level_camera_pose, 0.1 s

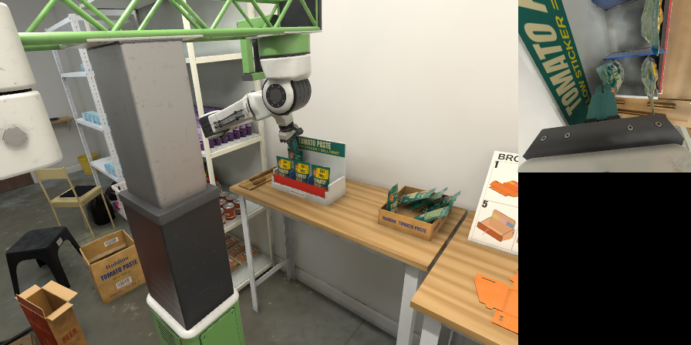R 131 454 1356, 26 93 25, -67 36 -65, 2. Base. Camera 631, -3 38 92, 100 9 0
R533614589526593525433536435002 B500500500

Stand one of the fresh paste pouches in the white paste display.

R533617589526593525433536435004
